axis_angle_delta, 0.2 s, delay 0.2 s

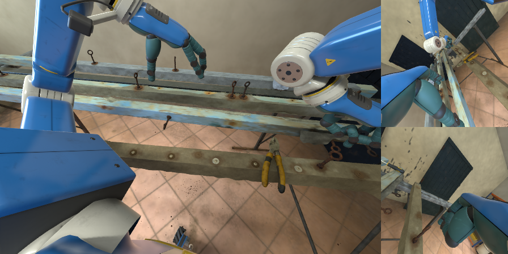R 462 -168 1251, 4 -34 -94, -16 -93 33, 0, tips 21 44 80, 18 48 125, 6 44 74. L 400 229 1342, 19 1 -98, -50 86 -9, 96, tips 15 13 123, 21 -106 124, 4 -107 125. Camera 124 41 1509, 61 33 -72, 48 -88 0

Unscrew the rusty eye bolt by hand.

right position: 0.1 -0.2 -3.3; gripper: 0.0; thumb: 0.0 0.0 0.0; index: 0.0 0.1 0.0; middle: 0.0 0.0 0.0
left position: 0.0 0.0 0.0; rotation: 0.80 -0.29 -0.53 0.1; thumb: 0.0 0.0 0.0; index: 0.0 0.0 -0.1; middle: 0.0 0.0 0.0
